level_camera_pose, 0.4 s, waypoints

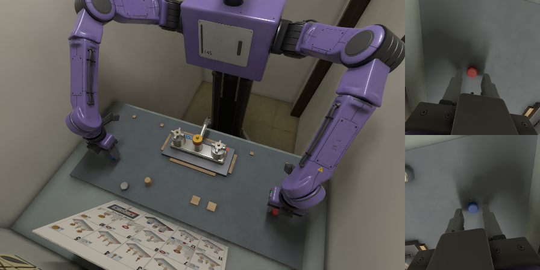R -363 692 378, 0 100 0, -93 0 36, 38. L 231 691 166, 0 100 0, -93 0 36, 38. Base. Camera 744, -1 83 55, 100 2 0
R409673344500600500407500536038 L558673291500600500407500536038 B500500500

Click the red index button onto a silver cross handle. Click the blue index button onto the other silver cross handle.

R409678345500600500407500536038 L558678291500600500407500536038
